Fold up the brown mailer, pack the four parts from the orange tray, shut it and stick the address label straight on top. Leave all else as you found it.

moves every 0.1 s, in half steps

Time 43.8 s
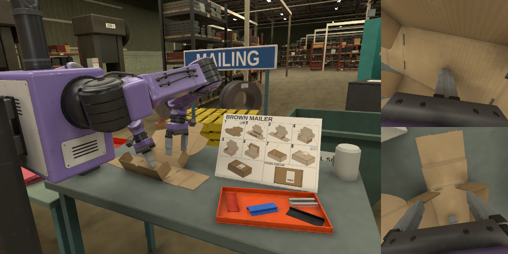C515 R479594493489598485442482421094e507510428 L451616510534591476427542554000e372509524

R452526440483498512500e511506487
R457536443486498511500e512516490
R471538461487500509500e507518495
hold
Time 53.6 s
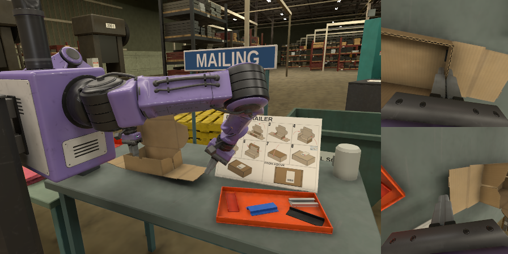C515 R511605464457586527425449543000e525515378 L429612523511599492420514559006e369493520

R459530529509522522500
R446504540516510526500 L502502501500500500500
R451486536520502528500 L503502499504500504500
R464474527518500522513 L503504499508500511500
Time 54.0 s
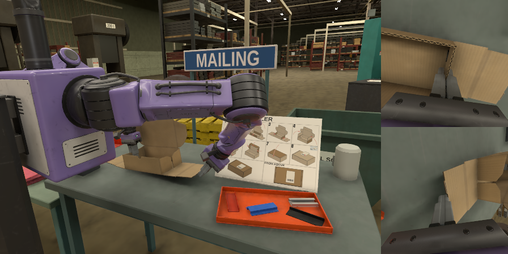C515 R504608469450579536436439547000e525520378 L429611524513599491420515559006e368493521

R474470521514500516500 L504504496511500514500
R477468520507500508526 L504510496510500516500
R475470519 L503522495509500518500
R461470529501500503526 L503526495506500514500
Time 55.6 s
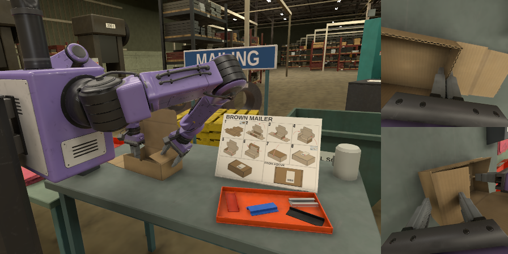C515 R471601492453582534434442548062e518508409 L430612523500600500420500559006e380490516

R504532504471500461500e433432589
R505528503471500461493
R508528502471500461500
R512528499469500460493
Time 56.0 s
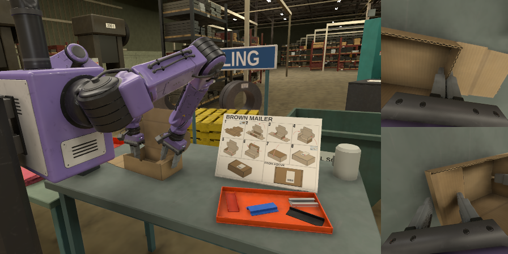C515 R471605492470593522425463555055e507497423 L430612523500600500419500559006e380491516

R513522497471500461500
R515520496471500461492
R515518496472500462500
R518514496474500462493
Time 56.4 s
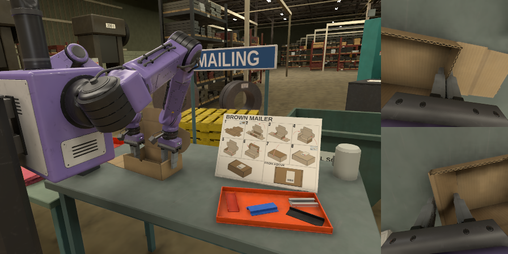C515 R472608491494600504419493559041e492492435 L430612523500600500420500559006e379491516

R518512496475500465500
R516508495479500471500e445506533
hold
hold
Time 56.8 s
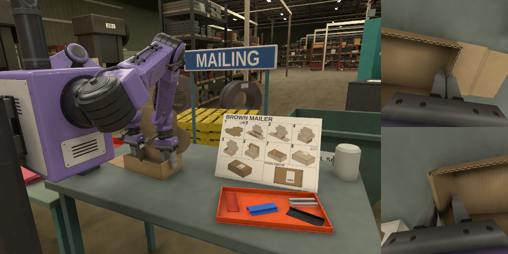C515 R474609490511599492420514558034e482492441 L430612523501600500420500559006e380490516

R508504502497500496500
hold
R506504501
hold
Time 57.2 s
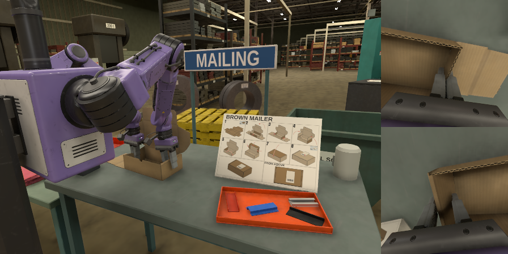C515 R474609490513599491420515558034e481492441 L430612523501600500420500559006e380490516

hold
R514510498490500488503
R521514497483500480466
R521512499483500480500
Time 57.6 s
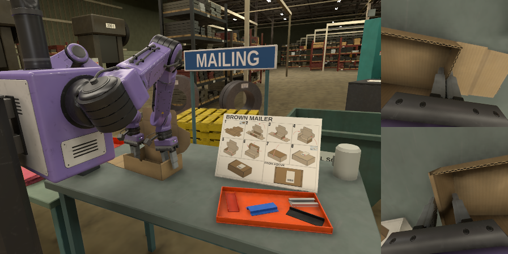C515 R475610489517598487421522558022e479493443 L430612523500600500420500559006e379490516

hold
R510508503495500493500
R510508503496500496500
R507508504504500504500
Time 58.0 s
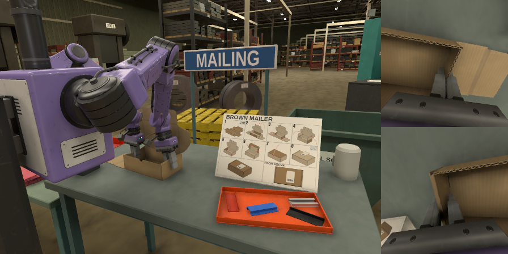C515 R476610489519597486421524557019e478494444 L430612523501600500420500559006e380491516

R506510505512500517500
R503510508519500525500
R503510508517500524500
R505508507504502506500
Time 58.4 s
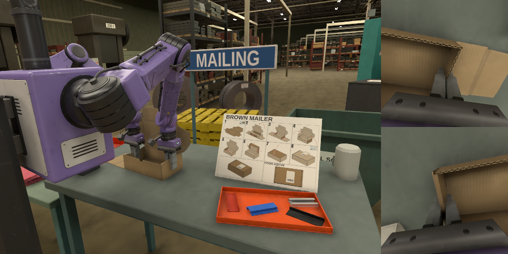C515 R475610490504600498419504559012e486492439 L430612523501600501419500559006e380491516

R510508503487502485500e473508518
R513508500476502468500e439514537
R513506500473500464500
R511506501477500470500
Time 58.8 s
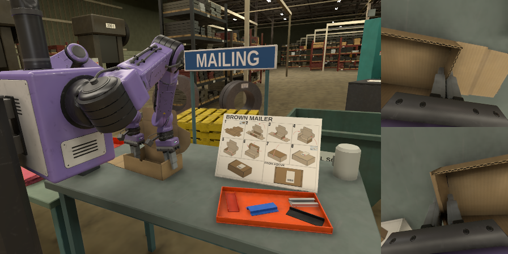C515 R476610490516598489421519558017e481493442 L430612523501600501419500559006e380491516

hold
hold
hold
R508514502491500491497
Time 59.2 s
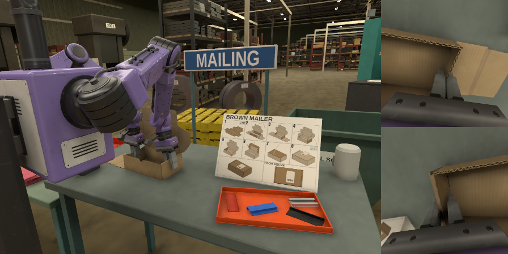C515 R476610489518597487421523557018e478494443 L430612523501600501419500559006e380491516

R508518502
R509524500
R508528502
R508532502496500496506
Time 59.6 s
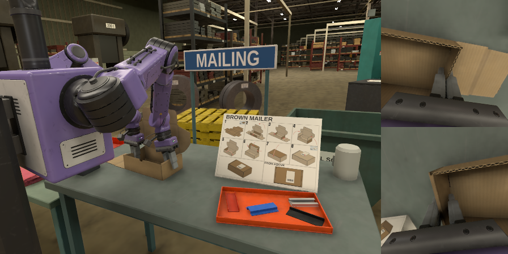C515 R476610489521597485422526557021e477495444 L430612523501600501419500559006e380491516

R508536502
R508536502496500498506
R506536501e505528507
R506532501496502498506e505526507
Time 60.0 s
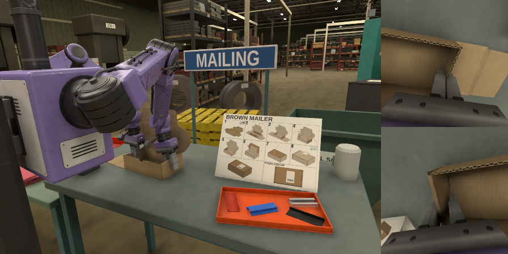C515 R476611489521597486422525557023e477496444 L430612523501600501419500559006e380491516

hold
R504526500496502496506
hold
hold
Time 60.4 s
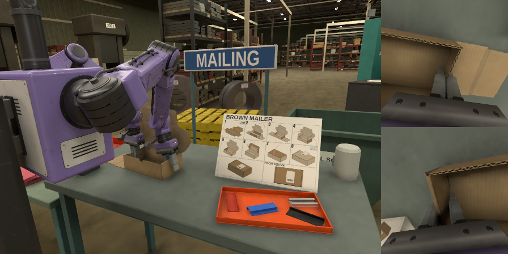C515 R476612489522597485422526557023e478497445 L430612523501600501419500559006e380491516

R507514499496500498490
R508504497496498498500
R511496496495484497500
R514490498492468494510
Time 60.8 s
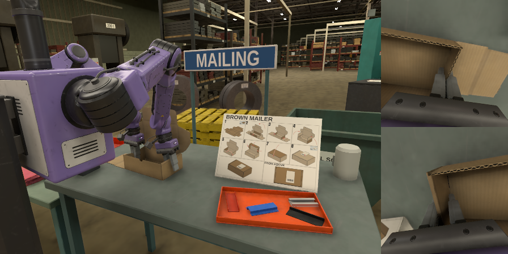C515 R476612490520597488420524555021e479496444 L430612523501600501419500559006e379490516

R516484499493454492507
R515486501493452492505
R514486503494458490500e501486494
R512490504495466493507e499492497
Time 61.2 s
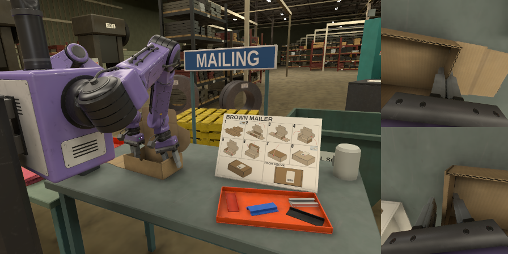C515 R478609489527596491409529531045e478493443 L430612523501600500419501559006e379490516

R512490504496472491500e496492498
R509492504496476491500
R509490504496476491500
R509490504496474491507
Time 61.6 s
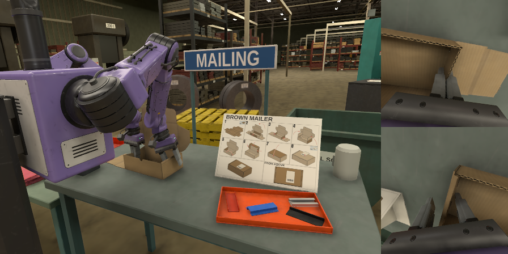C515 R478607490533594494407533517053e477491443 L430612523501600500419501559006e379490516

R512490504497474492500
R508492506497474492500
R508490506497476492500
R511490505497476492507
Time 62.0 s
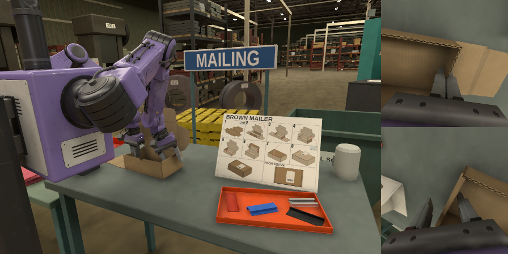C515 R479606491537593499407537504061e476489442 L430612523501600500419501559006e379490516

R511490505498474490500
R508492506498474490500
R508490506498474490500e497490496
R508490506497476492508e511492492
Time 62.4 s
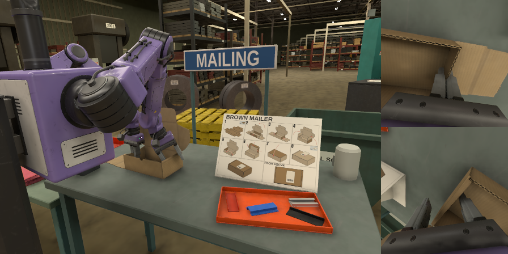C515 R479604492542591505410542490071e474487442 L430612523501600500419501559006e379490516

R511488505499476493500e511492492
R505492507499474493500e504490493
R504490509500466491500e499486493
R502490510500458491500
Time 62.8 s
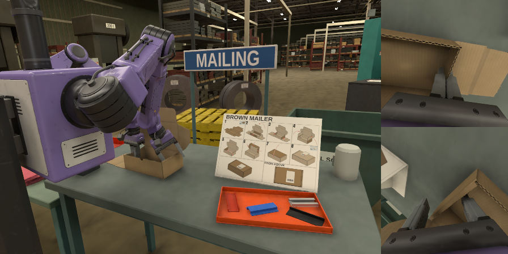C515 R479603493543589513414545476071e475486441 L430612523502600500420501559006e379490516

R499492511499452493500
R497496510497450496500
R498500508496450498500
R496500507496452498500e521492486
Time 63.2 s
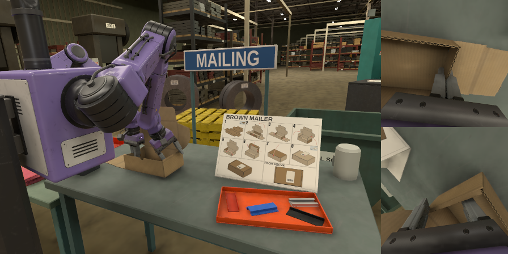C515 R478601495539589525422546457071e476483439 L430612523502600500419502559006e379490516

R493504501496460496500
hold
R491510496492468489500
R492514494
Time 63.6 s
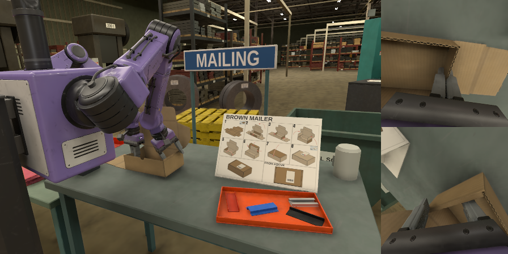C515 R478601496535589528423545455070e479483437 L430612523502600500419502559006e379490516

R492518494490464488500
R492518494491464487500
R492518494489462486500 L496526503
R490520493
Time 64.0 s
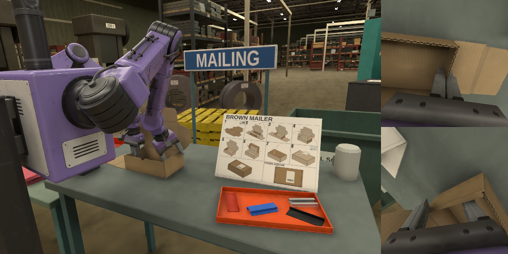C515 R479603496534589529422544455070e480484438 L430612523501600500419501559006e379490516

R490522493
R488526492490462484500
R488528492
R487530491
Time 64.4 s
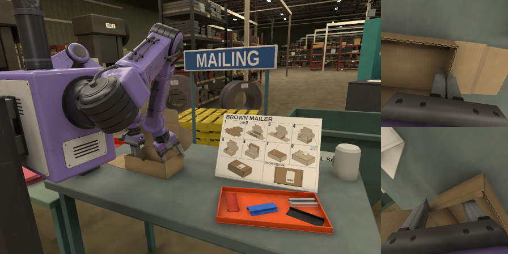C515 R479604496533589530422544456071e480485438 L430612522501600501420500559006e380490516

R487532491
R487534491
hold
hold
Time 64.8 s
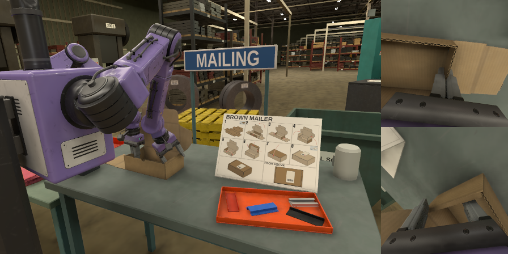C515 R479605496534589531423545455073e479486439 L430612522501600501420500559006e380490516

hold
R496526498487478487509
R501518503485492486500
R503510504486502488500e481512515
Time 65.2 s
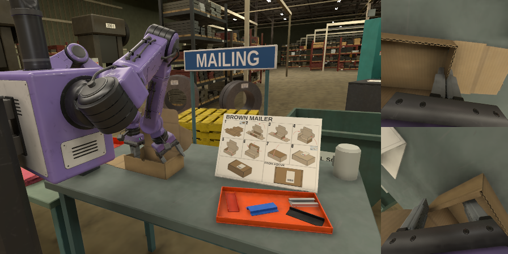C515 R479605496538588528423547456074e478486440 L430612522501600501420500559006e380491516

R505500503487508491500e489506508
R504488502491504496500
R503478504
R504478502 L497524505
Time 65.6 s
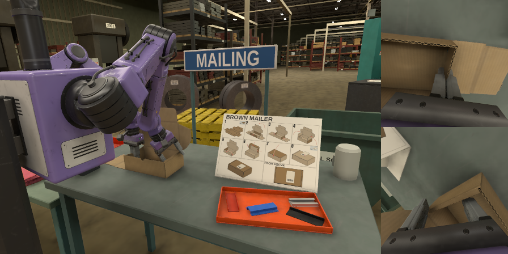C515 R479602496541588524423547457073e476486440 L430612522502600500419501559006e379490516

R505484503497494501500
R504492504497482501500
R502498505498470499510
R497502505496460498500
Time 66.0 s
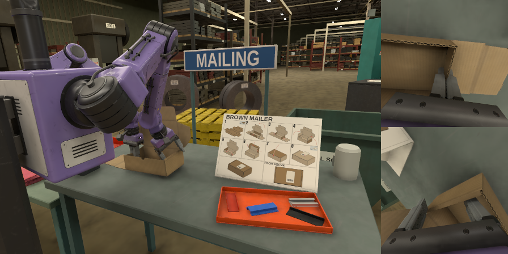C515 R479601496538588528427547450083e478484438 L430612522502600500419502559006e378490516

R492504503495458497492
R496502507496470498500
R499502506
R502502505498494499500
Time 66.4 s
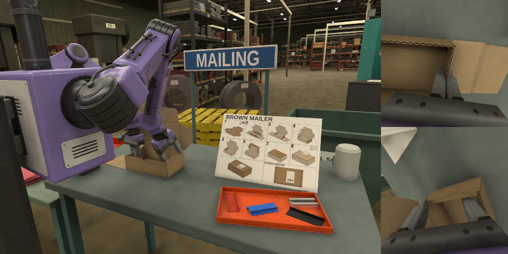C515 R477601496534588533436547439072e479483437 L430612522501600500420501559006e380490516

hold
hold
hold
hold
R511504514498496499500e512508499
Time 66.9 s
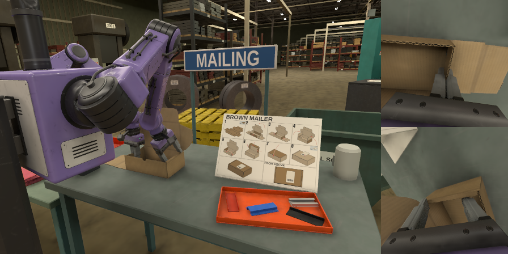C515 R477601496533588533437547438072e479483437 L430612522501600501420501559006e380490516

R518506522498494499500
R522508522
R519510516
R516514508500498500500
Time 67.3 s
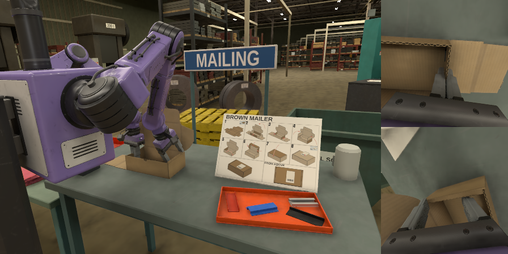C515 R479602499532589533438546436072e481485437 L430612522501600501420500559006e380490516

R513516504500496500500
R513520504501494498500
R512524504499492497500
R513526502499492497500 L498524504
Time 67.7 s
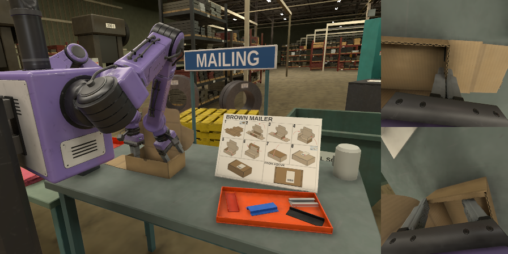C515 R479603499531588535441547435072e482485437 L430612523501600501420500559006e380491516

R513530502
R513532502
R513534502
hold
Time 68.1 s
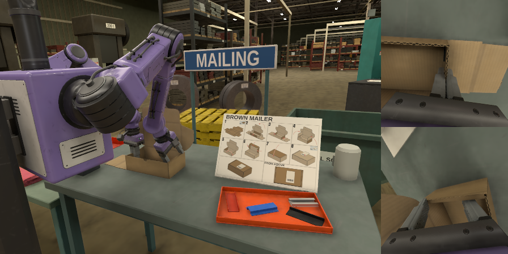C515 R479604499532587537442549435073e482486438 L429612523501600501420500559006e380491516

hold
hold
R513526502
R510506507494504504500
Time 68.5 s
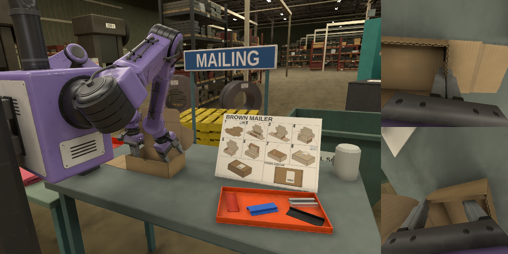C515 R479604499533587538442550435073e482486438 L429612523501600501420500559006e380491516

R508484511493510505500
R507478508491522509500e502488492
R505480503489534513500e508492493
R500492496490540515500e513504497
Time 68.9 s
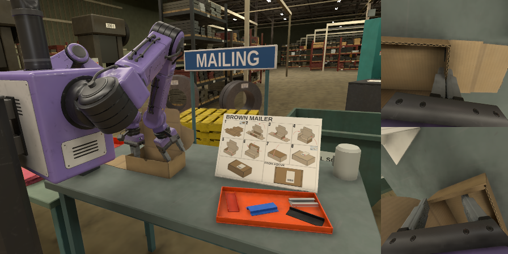C515 R480601499533590529431544442072e481485437 L430612523501600501419500559006e380490516

R499500493490544515500
R499502493490544515500
R501502494490544515500 L498524504499500502528
R503502495492542516500
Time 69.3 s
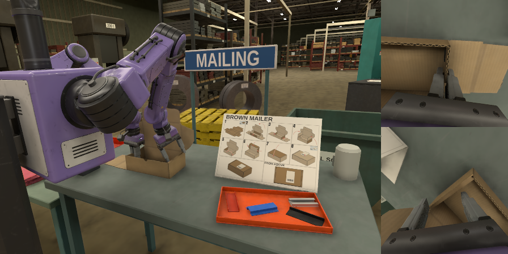C515 R480600497531594516415535461072e483486437 L430613522500600501419500559026e380490516

R503502495492542516500 L498518504497500501500
R502502492493544514500 L501478503496498496500e471492508
R499502488493544514500 L498446499494498490500e445476511
R498506490496542513500 L498426499493496487500e428466509
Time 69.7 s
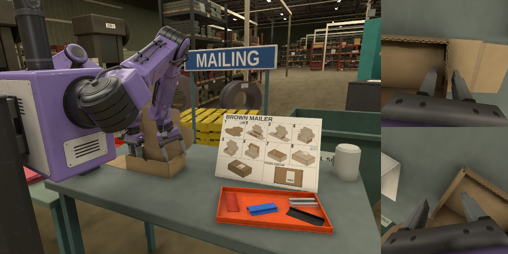C515 R480601496525597505405525483072e485488437 L430610523503600498419504558034e377490517

R499512493499542515468 L496424503492496485500
R500520496501542516500 L493432505491496487500
R503524499503544517500 L488440510489496486500
R501526498503544517500e521524499 L474458516489498486500
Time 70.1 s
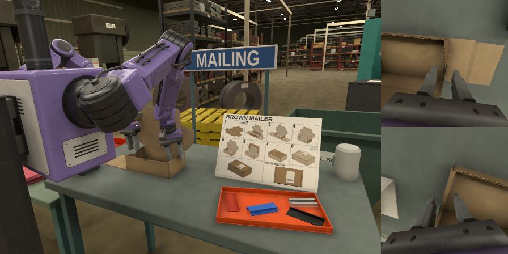C515 R480604496516599500402516508040e487490437 L428598524512599493418514556034e364485518

R501526498504544515500e521524497 L457474523489496486466
R499524497504542515500 L445492530491496487500
R500524500504542515500 L436502535491496487500
R500524500504542515500 L434508538491498487500
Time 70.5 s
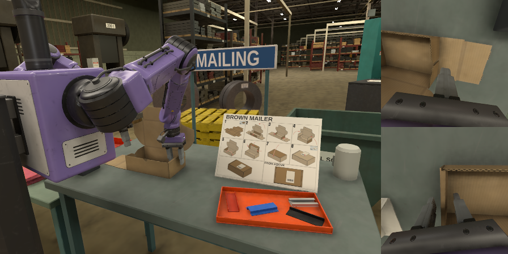C515 R480608495506600499406506534040e490494437 L419596530521597488419524553000e348487519

R500524500504542515500 L432508537491496487500e399544501
R503516499504530511500 L433508536491496487500
R501508498501514507460 L433508536491496487500
L432508537491496487500
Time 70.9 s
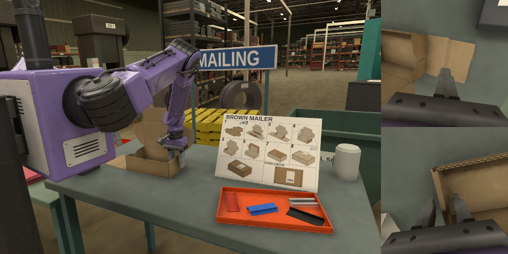C515 R480611495500600500413500549026e492497437 L407597536529594483420534550000e330495519

L434508538491496487500
R502500501504500504500 L435510537491496487500
R503500499508500511500 L438512534491496487500
R505500498510500516500 L448522528491498487500
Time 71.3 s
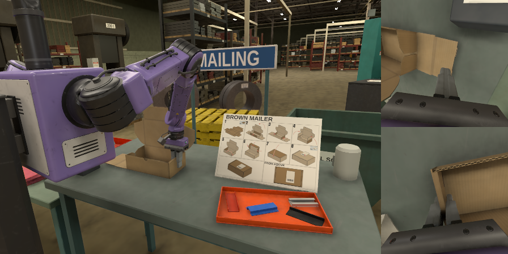C515 R480610495496600502413496548012e494497436 L396599542538590478422543546000e317503515

R506502496511500519500 L463534520491498487500
R506502496509500518500 L484552510491496487500
R505502498508500515500 L502562501491496487500
R503500499506500510500 L530546484489496481500
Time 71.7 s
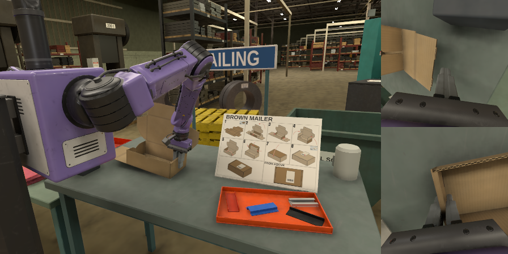C515 R481610495486599507413485548012e501499431 L393607544545585474426552542000e315510515

L553520471486498475500
R499500502499500497500 L559492467484500470500
R497500501496500489500 L547480474484500470513
R496500503492500485500 L531472482489500477500
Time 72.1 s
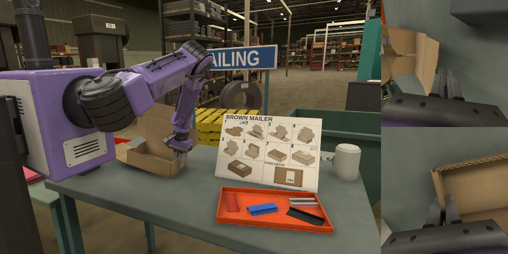C515 R481610495489599506413487548012e501499431 L402607539559574467435567536013e317514517

R492502503491500482500 L525468486494500486526
R491506504491500482500 L526468484496500494500
R494512504492500485500 L534468481498500499525
R496512503495500488500 L553472471e513488506
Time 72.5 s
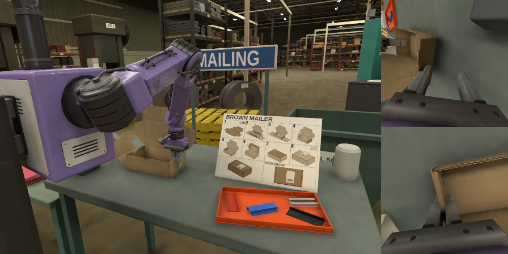C515 R480610495499600500412499548012e493497436 L406601536562571466438571535059e316514516

R497512501498500495500 L571476462500500500497
L585484455
L590492454
L585496455
